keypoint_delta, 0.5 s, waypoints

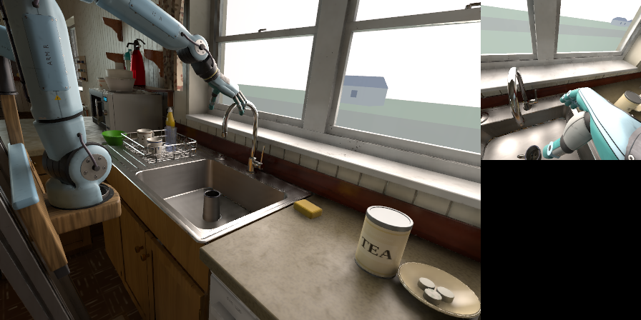R -44 101 915, -4 88 48, 100 0 9, 91, tips 15 -6 124, 21 100 125, 4 100 125, -13 100 121, -28 100 105. Camera 616, 2 31 95, 100 -7 0

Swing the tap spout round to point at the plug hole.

R500499498505500501496500500t500499500i500500500m500500500r500499500l500499500
